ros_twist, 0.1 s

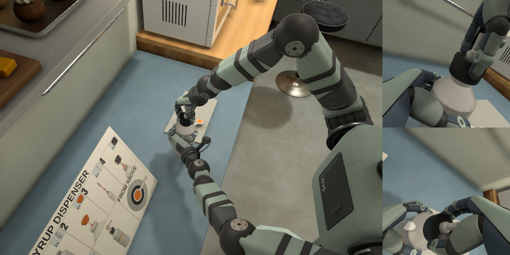R 509 -310 198, -13 10 -99, 78 -60 -17, 38, tips 12 12 104, 20 64 105, 5 63 105, -8 36 47. L 508 -307 129, -16 -93 -33, -99 17 0, 65, tips 13 -1 105, 18 -79 106, 3 -79 105, -11 -79 102. Base. Camera 461 347 989, 2 -62 -79, -99 -12 7

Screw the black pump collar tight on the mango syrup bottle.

right_twist: {linear: {x: -0.003, y: -0.001, z: -0.001}, angular: {x: 0.00, y: 0.03, z: -2.07}}
right_gripper: {position: 0.024}
right_thumb: {thumb_x: 0.000, thumb_y: 0.000, thumb_z: 0.000}
right_index: {index_x: 0.000, index_y: 0.000, index_z: 0.000}
right_middle: {middle_x: 0.000, middle_y: 0.000, middle_z: 0.000}
right_ring: {ring_x: 0.000, ring_y: 0.000, ring_z: 0.000}
left_twist: {linear: {x: 0.000, y: 0.000, z: 0.000}, angular: {x: 0.00, y: 0.00, z: 0.00}}
left_gripper: {position: 0.050}
left_thumb: {thumb_x: 0.000, thumb_y: 0.000, thumb_z: 0.000}
left_index: {index_x: 0.000, index_y: 0.000, index_z: 0.000}
left_middle: {middle_x: 0.000, middle_y: 0.000, middle_z: 0.000}
left_ring: {ring_x: 0.000, ring_y: 0.000, ring_z: 0.000}
cmd_vel: {linear: {x: 0.000, y: 0.000}, angular: {z: 0.00}}
